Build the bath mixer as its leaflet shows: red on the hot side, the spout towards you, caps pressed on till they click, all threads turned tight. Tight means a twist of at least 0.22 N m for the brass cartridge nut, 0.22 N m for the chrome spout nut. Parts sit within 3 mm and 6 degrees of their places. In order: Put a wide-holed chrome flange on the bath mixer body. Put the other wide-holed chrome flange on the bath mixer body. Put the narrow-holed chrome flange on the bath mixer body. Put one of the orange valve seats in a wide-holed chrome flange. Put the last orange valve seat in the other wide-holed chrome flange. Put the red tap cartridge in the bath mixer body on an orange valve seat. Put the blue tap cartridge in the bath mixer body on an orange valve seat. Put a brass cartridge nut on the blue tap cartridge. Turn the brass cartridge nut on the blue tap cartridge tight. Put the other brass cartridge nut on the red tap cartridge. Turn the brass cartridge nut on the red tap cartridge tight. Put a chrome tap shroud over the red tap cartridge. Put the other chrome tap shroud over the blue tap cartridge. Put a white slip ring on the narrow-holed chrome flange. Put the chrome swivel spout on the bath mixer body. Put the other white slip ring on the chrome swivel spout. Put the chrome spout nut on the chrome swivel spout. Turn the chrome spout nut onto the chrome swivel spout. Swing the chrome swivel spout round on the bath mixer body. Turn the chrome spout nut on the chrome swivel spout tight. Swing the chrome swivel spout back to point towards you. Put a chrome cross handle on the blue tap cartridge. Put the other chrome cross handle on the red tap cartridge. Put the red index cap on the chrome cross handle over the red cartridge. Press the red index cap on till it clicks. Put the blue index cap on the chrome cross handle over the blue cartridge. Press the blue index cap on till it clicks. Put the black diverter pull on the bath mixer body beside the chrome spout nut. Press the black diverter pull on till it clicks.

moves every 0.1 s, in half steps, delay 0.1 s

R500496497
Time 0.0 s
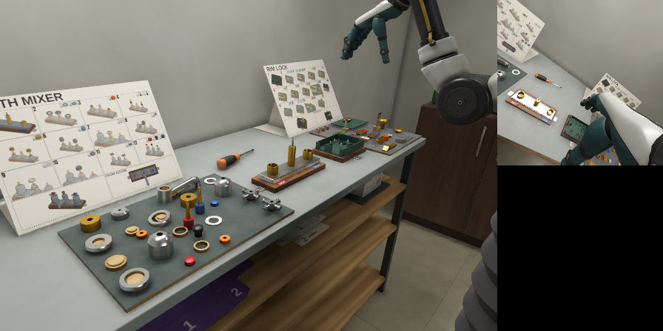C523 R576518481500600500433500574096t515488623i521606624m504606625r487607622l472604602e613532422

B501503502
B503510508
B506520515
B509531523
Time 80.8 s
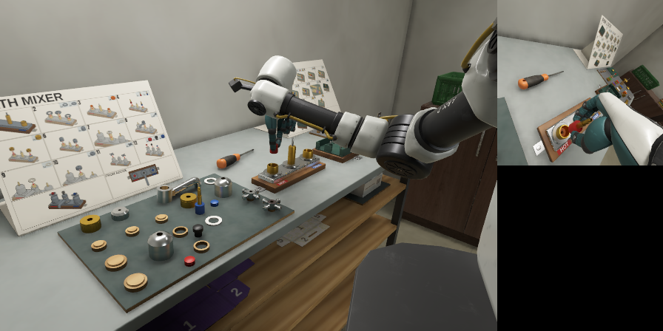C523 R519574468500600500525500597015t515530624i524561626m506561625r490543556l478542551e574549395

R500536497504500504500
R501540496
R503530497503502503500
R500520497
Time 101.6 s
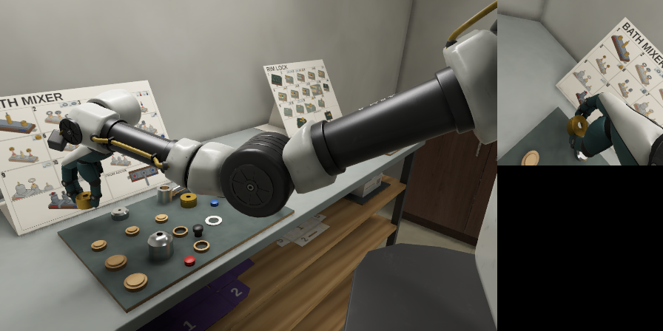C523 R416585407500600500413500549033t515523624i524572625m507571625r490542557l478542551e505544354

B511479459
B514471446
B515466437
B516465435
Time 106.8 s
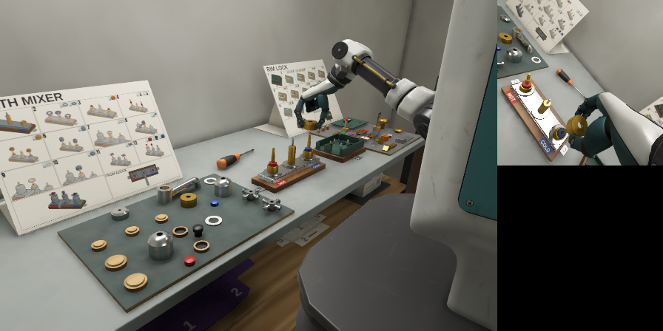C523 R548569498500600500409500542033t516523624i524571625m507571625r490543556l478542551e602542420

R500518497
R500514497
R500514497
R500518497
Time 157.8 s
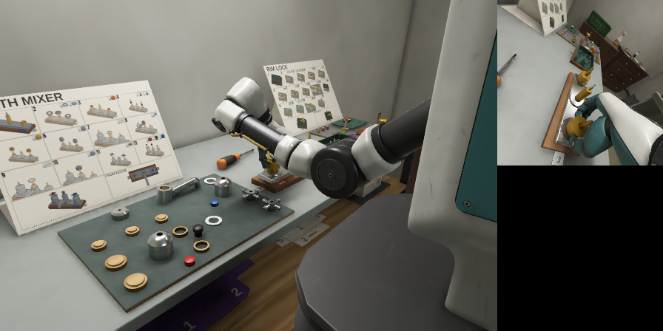C523 R518588468500600500579500562037t514520624i524571625m506572625r490543556l478542551e545559390

R501496499500386500500t500499500i500501500r500500501l500500501
R500496497500386500500i500501500r500498503l500499504
R500496497500388500500t501500500r500499503l501497504
R500496497500388500500m500501500r500498506l500499504
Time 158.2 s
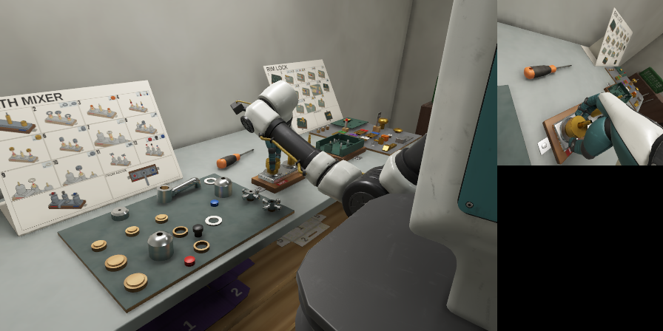C523 R519588468500600500509500600040t514518624i524574625m506574625r490543557l478541552e561570384

R499496499500390500500l500500502
R500496497499390501500t500501500r500500504l500500502
R500496497499390501500r500500502
R500496497499392501500r500500502l501500502
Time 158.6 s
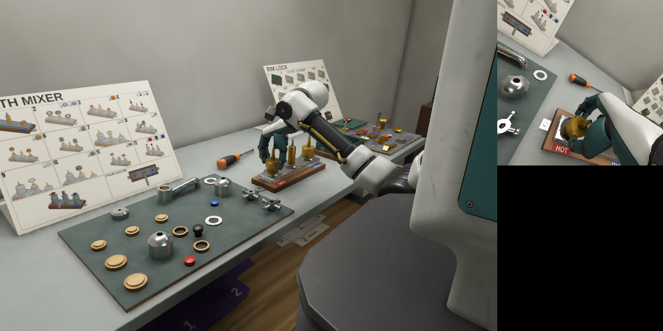C523 R519588468501600500434501575041t515518624i524574625m506575625r490541563l478540556e580570393

R500496497499392501500
R501496499499392501500r500500502l500500502
R500496500499394501500t500501500m500499500l500499502
R499494499499420501500t500505500i499496500m500495500
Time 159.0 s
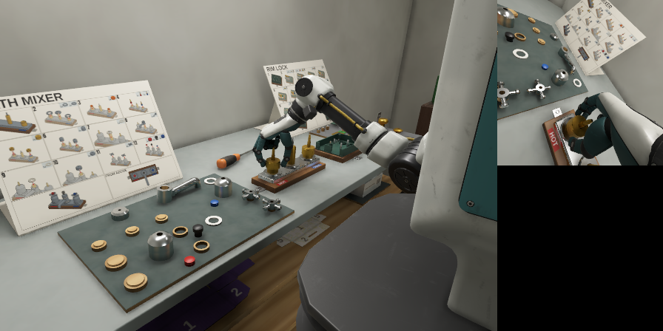C523 R519588468501600501401501516040t515519624i524574625m506575625r490541565l479540558e586561406

R500494497499462501500
R501496496499518499500t500501500i500496500m500496500
R503496497499570499500t500504499i500499500m500499499
R503496497500600500500t501511498i500497500m500496499r500500497l501501498
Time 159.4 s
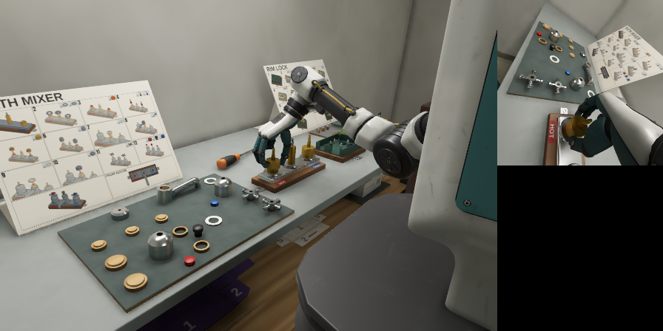C523 R518588468500600500403500477035t515521625i524572625m506571625r490541566l478539559e581556410

R501496499501608501500t502517496i499494499m500493498
R499496499501608501500t502516496i499492498m500491497r500500497l501501497
R497496497500610500500t502516496i498490498m500490497r500500497
R497496497500608500500r500500497l500500498
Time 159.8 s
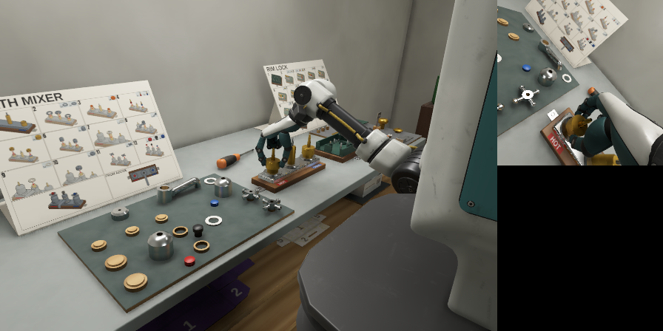C523 R519588468500600500413500550033t515524624i524572625m506571625r490541563l479540557e586567399

R499496499501610499500t502517496r500500497l500500498
R499496499500608497500r500500497l500500498
R499496499500612497500
R499496499500612497500i499492498r500501497l500501498
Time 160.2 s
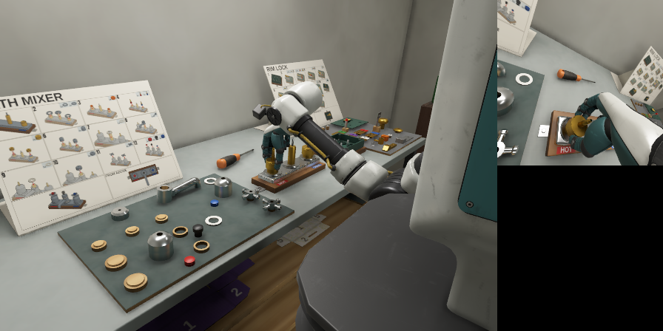C523 R519588468499600500475500597033t515523624i524571625m506570625r490541560l479540555e569572386

R499496499501614499500
R499496499501614499500
R499496499499614499500m500493498r499501498l500501498
R500494497499600499500
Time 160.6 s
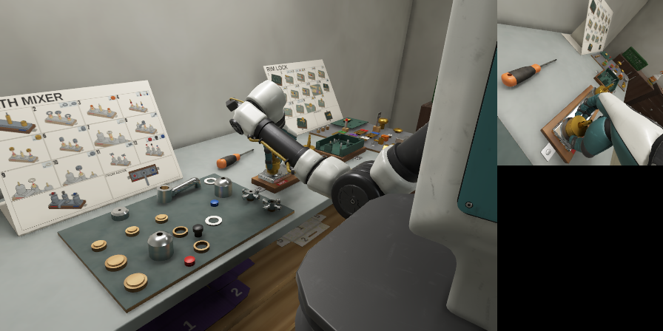C523 R519588468499600500554500584033t515522624i524570625m506570625r490542557l479541553e551565386

R501494499500560497500
hold
hold
hold
